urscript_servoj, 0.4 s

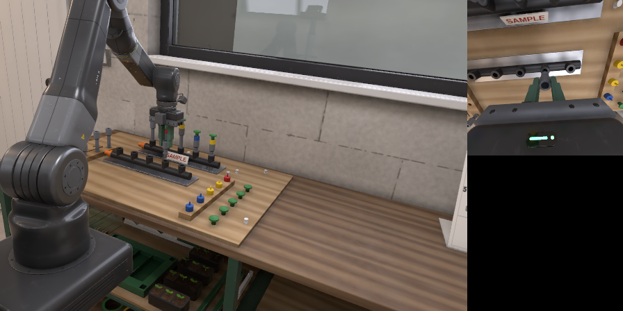R joints -15 39 82 0 59 16, 573 74 134, 0 0 -100, -1 -100 0, 22. Torso joints 478. Base. Camera -348 -562 508, 87 36 -34, 41 -91 10
servoj([-0.2690, 0.6738, 1.4344, -0.0017, 1.0332, 0.2759])
rq_move(205)
set_torso([0.478])
set_base([0.000, 0.000, 0.0000])

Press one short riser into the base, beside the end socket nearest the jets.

servoj([-0.2693, 0.7102, 1.4592, -0.0019, 0.9712, 0.2762])
rq_move(255)
